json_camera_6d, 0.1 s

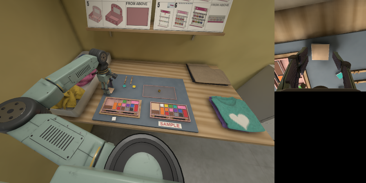R -205 -27 670, 0 65 76, 27 -73 63, 66. Base. Camera 1344, 0 -65 -76
{"arm": {"position": [-0.205, -0.027, 0.670], "rotation": [-0.962, -0.204, 0.178, 0.271, -0.730, 0.627], "gripper": 0.066}, "base": [0.000, 0.000, 0.000]}

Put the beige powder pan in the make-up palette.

{"arm": {"position": [-0.205, -0.021, 0.677], "rotation": [-0.962, -0.205, 0.178, 0.271, -0.730, 0.627], "gripper": 0.066}, "base": [0.000, 0.000, 0.000]}
